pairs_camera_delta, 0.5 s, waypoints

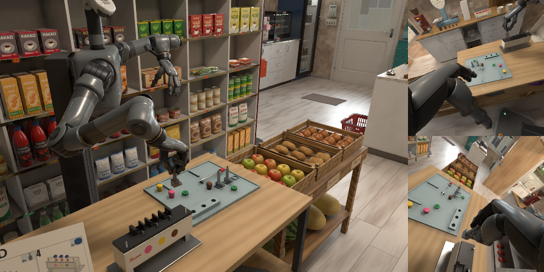R -96 107 1044, 1 91 41, 85 -22 48, 4, tips 16 36 123, 24 57 125, 6 55 124, -14 43 56. L -193 -217 1503, -34 92 20, -80 -40 44, 96, tips 17 13 122, 29 -106 123, 6 -107 125, -18 -107 121. Base. Camera 1616, 0 -92 -40

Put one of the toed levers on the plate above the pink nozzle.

R: position x=-81 y=+62 z=-103 rotation rx=-0.2 ry=-0.1 rz=+0.3 grip=-4 thumb thumb_x=+1 thumb_y=+10 thumb_z=-3 index index_x=+0 index_y=-6 index_z=-2 middle middle_x=+0 middle_y=-3 middle_z=-2 ring ring_x=+0 ring_y=-1 ring_z=+1 | L: position x=+0 y=+0 z=+0 | base forward=+0 left=+0 turn_left=+0.0
